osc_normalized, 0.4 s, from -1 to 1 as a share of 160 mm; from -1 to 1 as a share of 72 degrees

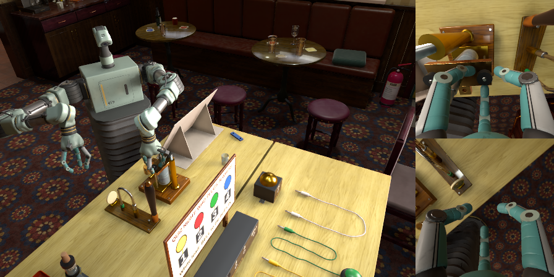R 465 -300 210, 33 -6 -94, -62 -77 -16, 53, tips 0 -34 146, 30 17 147, -30 17 146. L 593 -11 170, 0 0 -100, 84 -55 0, 40, tips 0 28 147, 25 -14 147, -24 -14 147. Base. Camera 1636 -290 1085, -71 38 -59, 49 87 -3

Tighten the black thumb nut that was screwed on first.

[0.000, 0.000, 0.000, 0.000, 0.000, 0.000, 0.25, 0.000, 0.000, 0.000, 0.000, 0.000, 0.000, 0.000, 0.000, 0.000, 0.004, 0.001, 0.002, 0.001, 0.000, 0.005, 0.44, 0.000, 0.000, 0.000, 0.000, 0.000, 0.000, 0.000, 0.000, 0.000, 0.000, 0.000, 0.000]
